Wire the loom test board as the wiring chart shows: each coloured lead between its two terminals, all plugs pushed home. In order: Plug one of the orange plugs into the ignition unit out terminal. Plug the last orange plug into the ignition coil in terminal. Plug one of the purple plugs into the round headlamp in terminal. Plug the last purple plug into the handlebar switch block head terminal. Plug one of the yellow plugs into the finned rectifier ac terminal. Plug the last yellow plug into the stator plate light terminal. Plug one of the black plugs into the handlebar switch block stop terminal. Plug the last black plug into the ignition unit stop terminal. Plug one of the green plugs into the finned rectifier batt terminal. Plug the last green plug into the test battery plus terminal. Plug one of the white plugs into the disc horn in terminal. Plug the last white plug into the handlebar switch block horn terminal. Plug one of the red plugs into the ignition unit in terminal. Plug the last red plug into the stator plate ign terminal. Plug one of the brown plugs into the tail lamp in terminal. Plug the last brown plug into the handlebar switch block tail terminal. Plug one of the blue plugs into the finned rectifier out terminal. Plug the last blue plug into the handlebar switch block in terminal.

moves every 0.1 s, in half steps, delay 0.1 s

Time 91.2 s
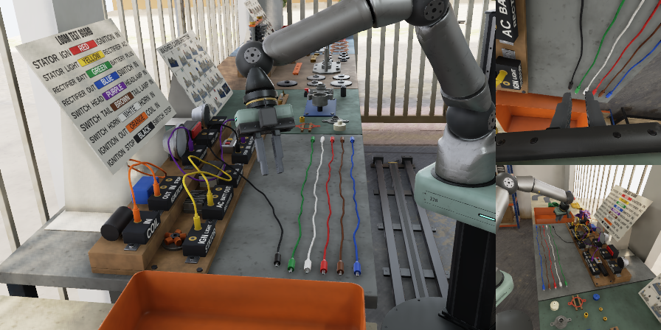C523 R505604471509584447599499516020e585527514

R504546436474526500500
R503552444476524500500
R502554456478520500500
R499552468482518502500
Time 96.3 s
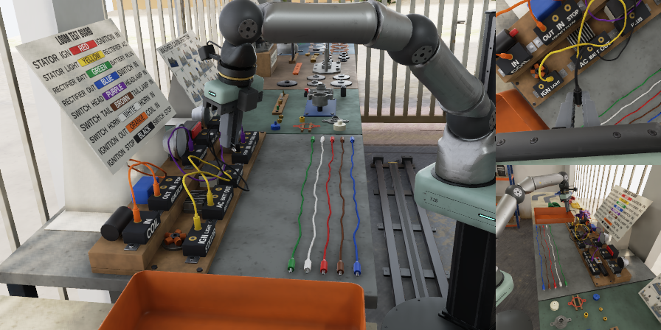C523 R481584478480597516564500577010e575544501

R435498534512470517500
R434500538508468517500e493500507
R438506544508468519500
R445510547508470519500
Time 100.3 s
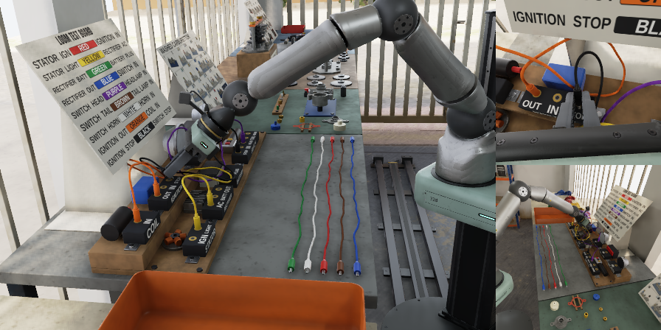C523 R447611505428568491488501599010e572534520

R504506500
hold
hold
R504480498500502496500
R507456495501506494500
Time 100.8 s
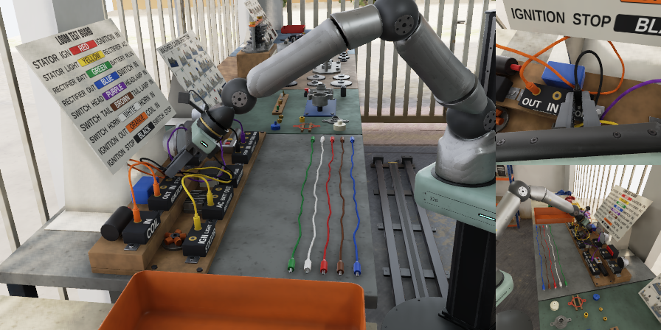C523 R447611505429570492489500599010e573534519

R515444485501516492500
R522452476501526488500
R527470470501530484500
R529488471499532484500
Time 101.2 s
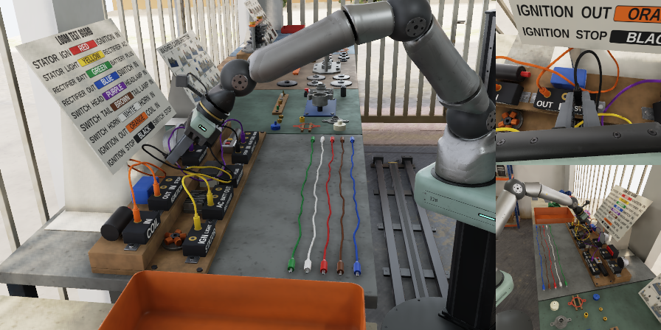C523 R451600501434575501503501600010e578535509

R533496469497532484500
R537498465497532484500
R538500463497532484500
R538502459496532484500
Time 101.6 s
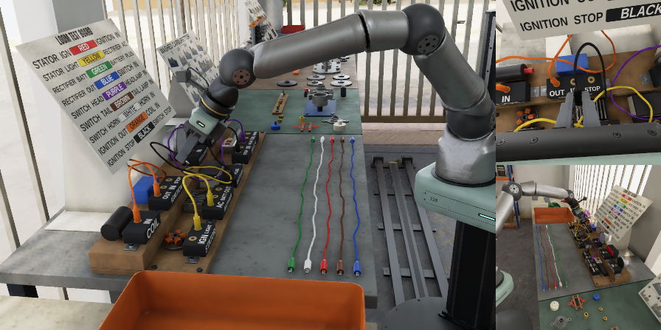C523 R459599494446583515527500596010e579541499

R540502460494532483500
R540502460494532483500
R542500460493532485500
R542500458491532485500
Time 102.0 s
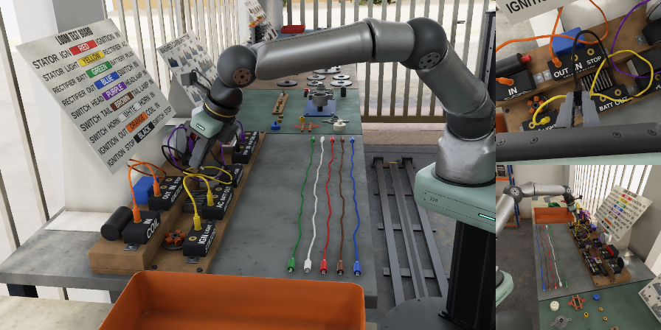C523 R468599485461589522550500587010e578547495

R542500458489532487500
R542500458489532487500
R544500456489530487500
R544500456487530487500
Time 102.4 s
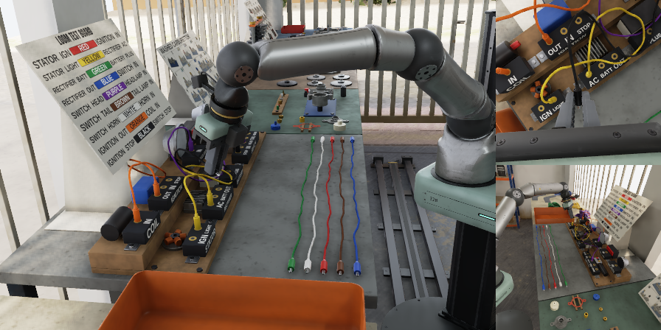C523 R477598475476594523570500572010e576551493

R546500458487532489500
R546502460487532489500
R544506458485532491500
R542506458485532491500
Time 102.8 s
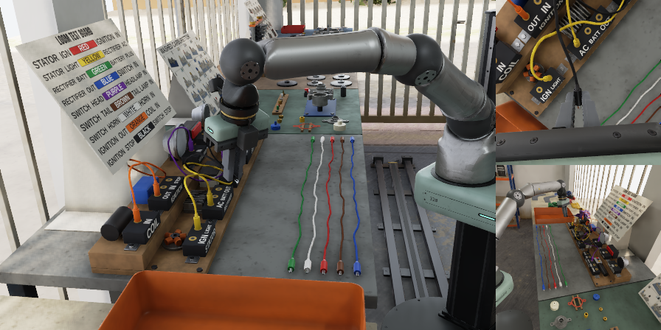C523 R487599466489598518585500553010e576552492

R540508456485532491500e511506487
R536514455485532493500e515502485
R534520459484532495500
R534524463484530497500
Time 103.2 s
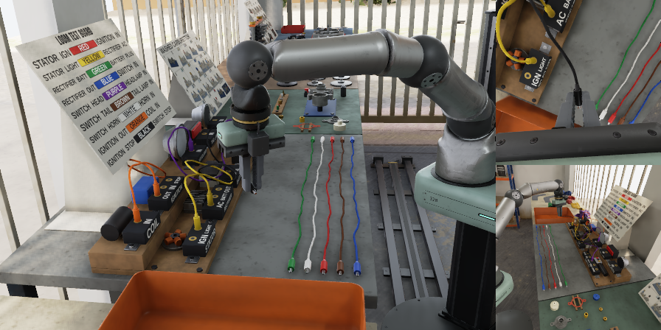C523 R496601456498600508595500530010e580551489

R529544469484530497500
R522562476484530497500
R511576487488524499500
R504580496492516501500
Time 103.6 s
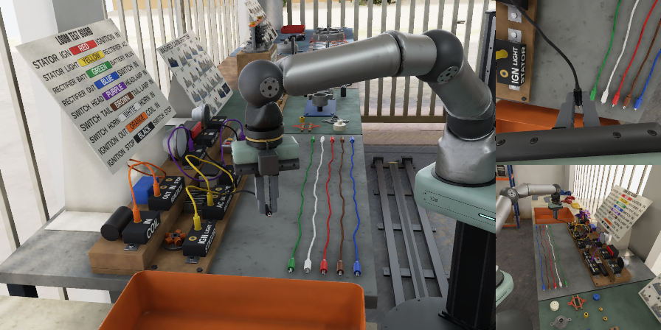C523 R501612450501600496600499507010e585549486

R500574498494510499500
R500560500496506500500
R498548502
R500534500
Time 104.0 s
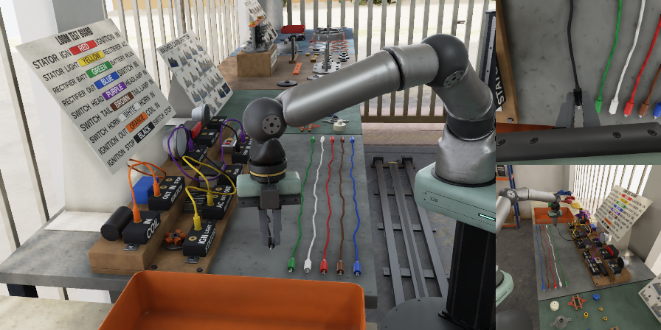C523 R502628450500600492600500500010e585552484

R500518500500502500500
hold
R500500500
hold
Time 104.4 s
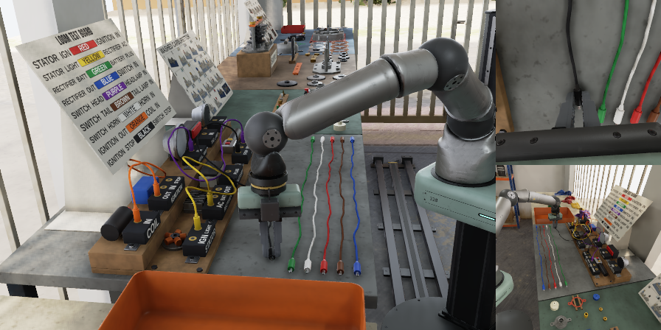C523 R502631450500600492600500499010e585553484

R500500500500500500510
R500498500500500500509
hold
R500500500
hold
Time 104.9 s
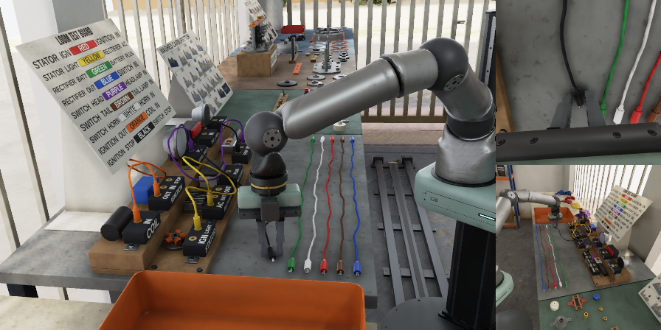C523 R502631450500600492600500499019e585553484

hold
hold
hold
hold
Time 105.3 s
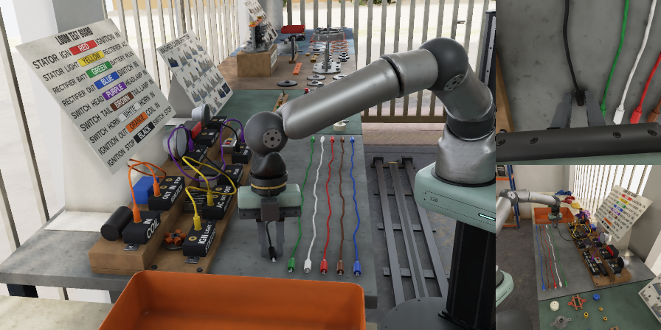C523 R502631450500600492600500499019e585553484

hold
hold
hold
hold
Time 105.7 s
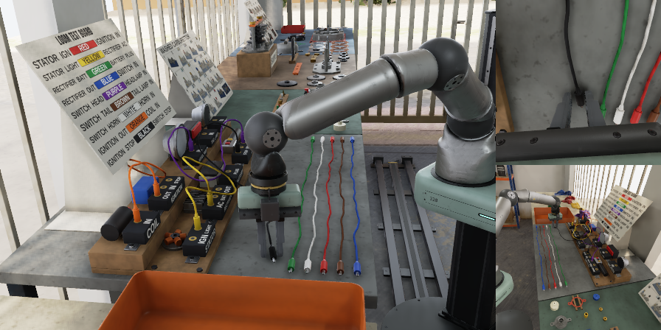C523 R502631450500600492600500499019e585553484

hold
hold
hold
hold
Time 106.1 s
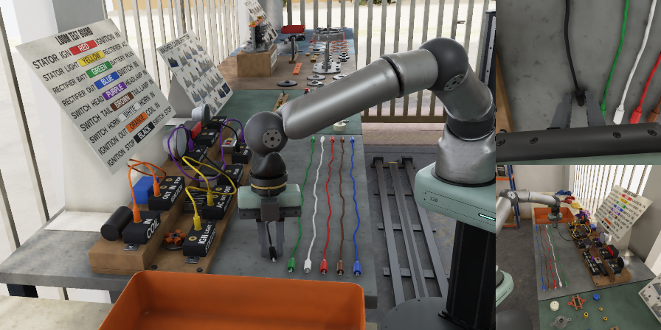C523 R502631450500600492600500499019e585553484

hold
R500500500492498501500
R500498500484496501500
R500496502478496500500
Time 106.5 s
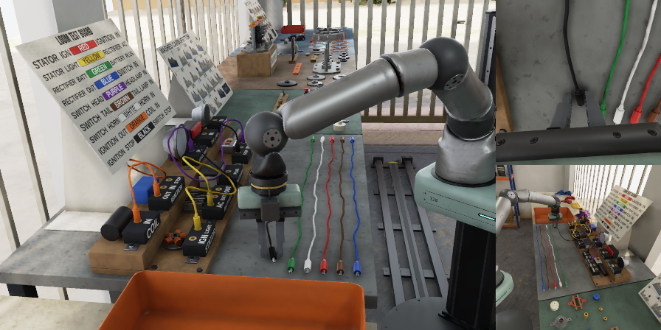C523 R502631449500599488600500500019e585550486

R500498498474496500500
R502498500470496499500
R500498500470494499500e489476531
R500496500472494497500
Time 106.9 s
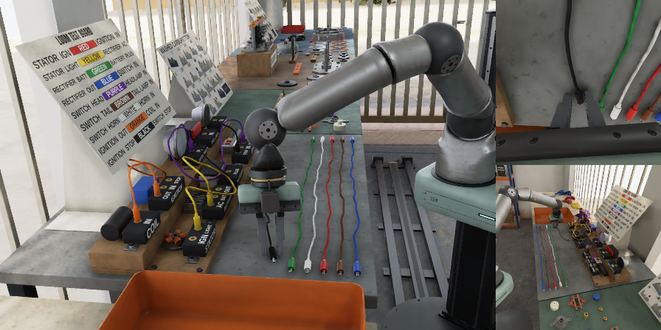C523 R502630450501595468600500504019e583544492

R502498500474496498500
R500498502478496498500
R500498500482496498500
R500500500486498499500
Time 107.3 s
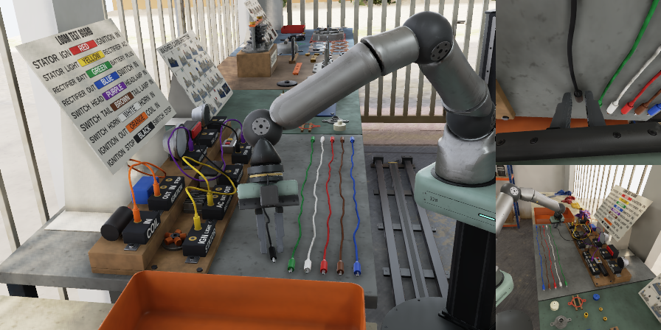C523 R502630449504587451600500508019e580542498

R502498500488500499500
hold
hold
R500500500500498500500
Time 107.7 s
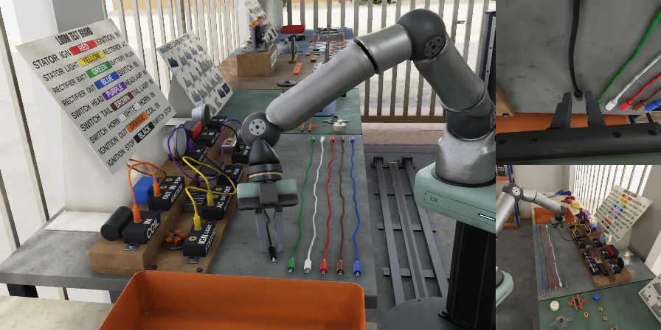C523 R502630450504584445600500508019e579541500

R500500500
hold
R500502500
R500504500
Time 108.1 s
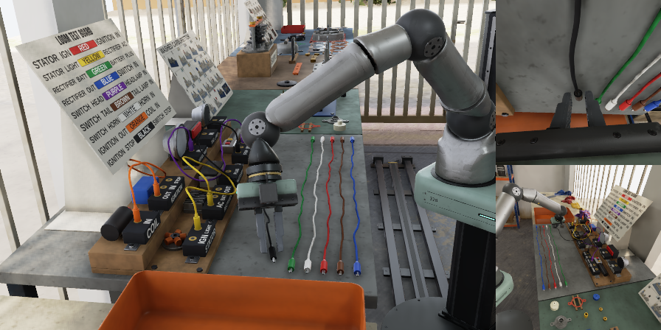C523 R502630450505584445600500509019e579541500

hold
hold
hold
R500500500500500500481
hold
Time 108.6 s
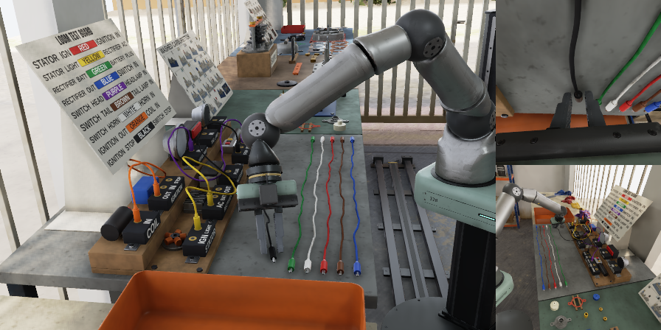C523 R502630450505584446600500509017e579541500

hold
hold
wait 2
R499478506508496501500
R499454512516492501500
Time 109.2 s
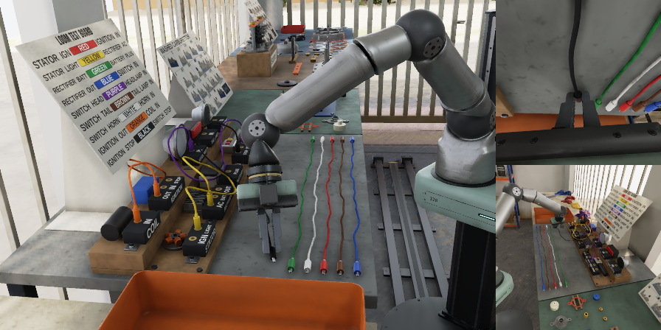C523 R502628450505585447600500510011e579541500

R497438516524488504500
R492432519528484505500
R490428521530482505500
R488430523530480507500
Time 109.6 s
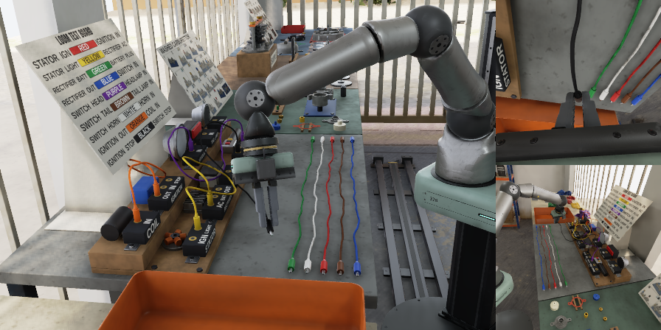C523 R501613454507594466598500521011e582540499

R486438523528478507500e493516489
R482442524527478509500
R478448522527476509500
R476452524525476510500
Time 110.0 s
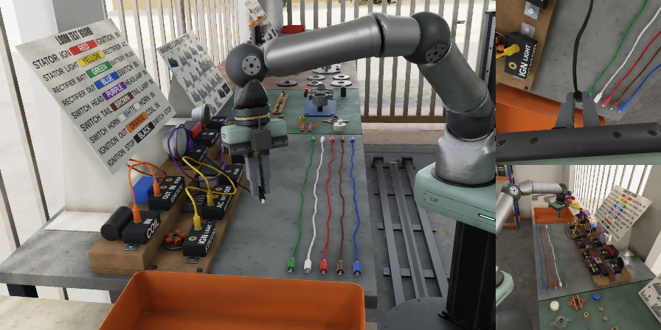C523 R497600459505599488593500538011e579544497

R474460524523474512500
R474462524523474512500
R475466528521474512500
R479470534519472514500
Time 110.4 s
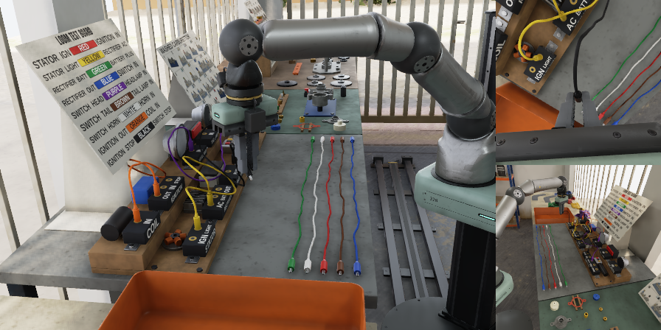C523 R491591465496600505583500555011e575547497

R479472534519472514500
R469474533519472516500
R459480532517472516500
R457482532514472517500
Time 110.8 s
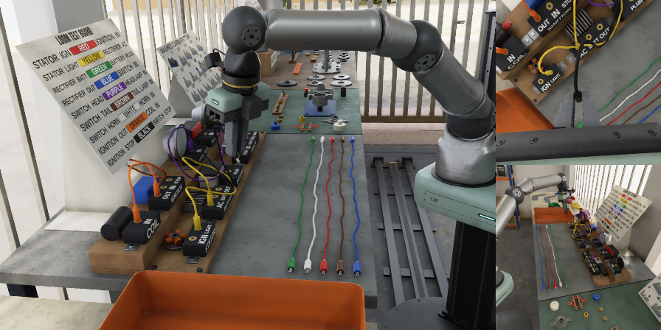C523 R484586473483597516569500572011e576546497

R449486533514472517500
R445488535512472517500
R442494539510470517500
R448496545510470519500
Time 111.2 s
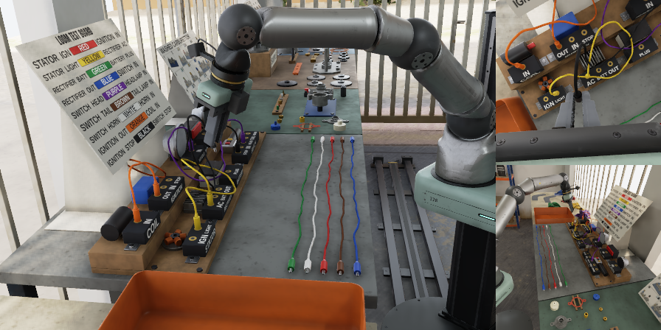C523 R473583481467592520551500586011e576544499

R447500549508470519500
R445506551506468519500
R445512553506468519500e508480517
R449516551504468518500
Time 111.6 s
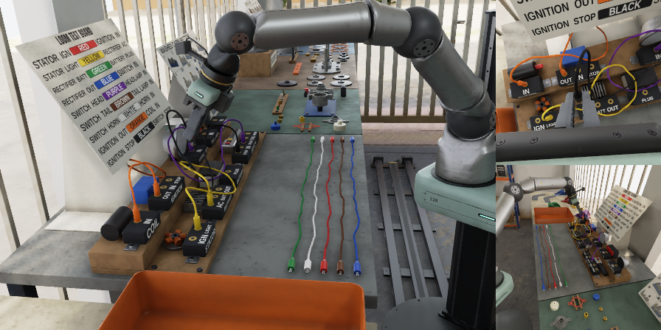C523 R461584492450585515529500596011e578539503

R451526548504468516500
R454534544503470516500
R463544535501470516500
R471550529499472516500
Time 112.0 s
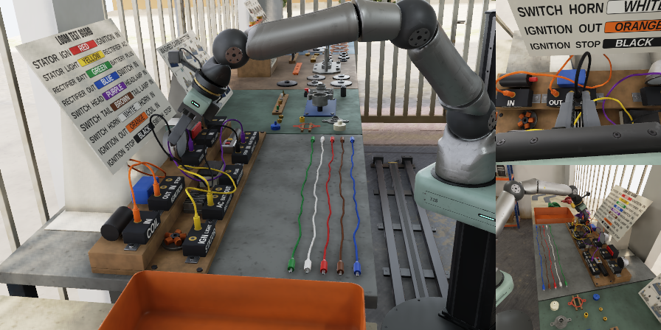C523 R451592502438578504506500600011e577536510

R480552520499476512500
R487552511499482510500
R493542505499486506500
R498532504500490504500
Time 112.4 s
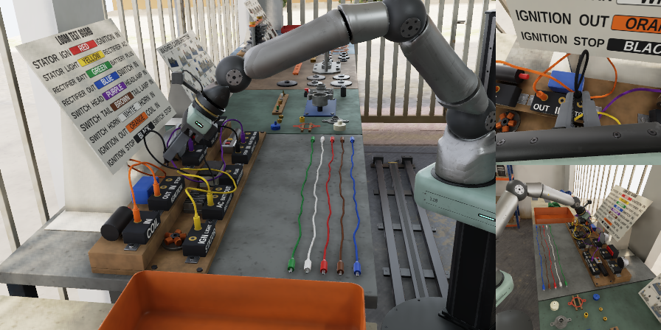C523 R447603505432573494490500600011e574534517

R500518502
hold
hold
hold
R500510500
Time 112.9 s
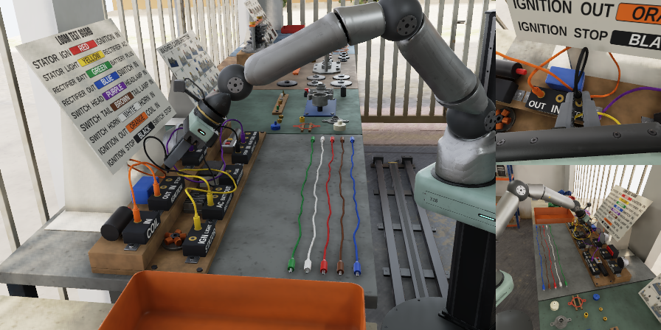C523 R447605505432572492489500599011e573534518

R502520500500500502500
R500520500
R500512498
R500512500
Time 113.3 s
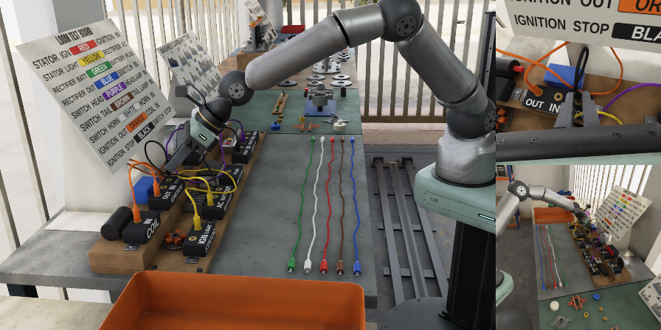C523 R447608505431572492489500599011e572535518

R500514500
R500514500
R500520500
R500526500
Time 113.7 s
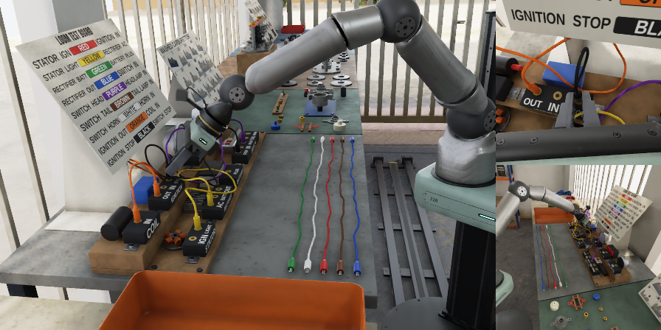C523 R447610505430571492489500599011e572535518

R500530500
R500530500
hold
hold
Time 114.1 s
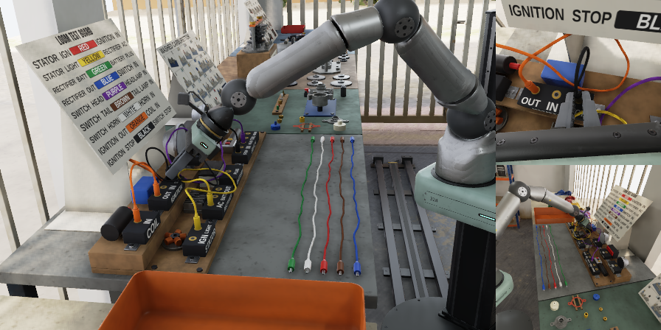C523 R447612505429570492489500599011e572535519

R502510500
R502502500
R502500500
hold
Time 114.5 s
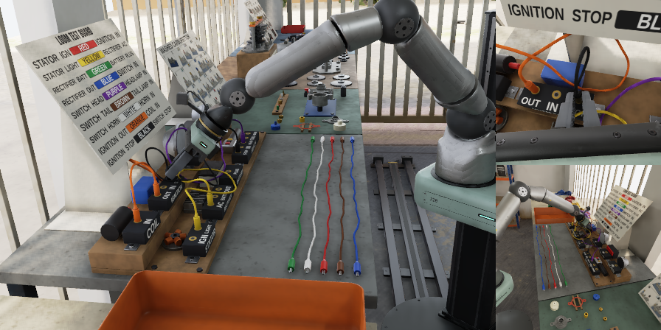C523 R447612505430571492489500599011e572535518

hold
R502500500500500498510
R502500500500500498509
hold
hold
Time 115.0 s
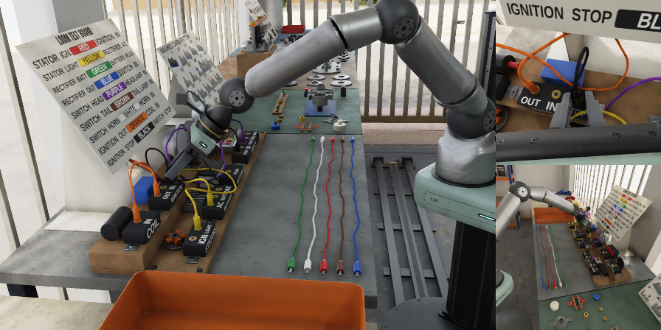C523 R448612505431572492489500599020e572535518

hold
hold
R508474501500500496500
R520446502501504490500
R528424505501510484500
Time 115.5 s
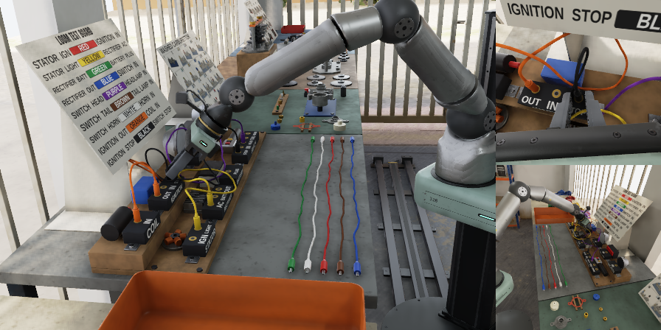C523 R449607505433573492489500599020e574533518

R530418503502518478500
R526422504500524474500
R522434502500526474500
R520450500498528474500
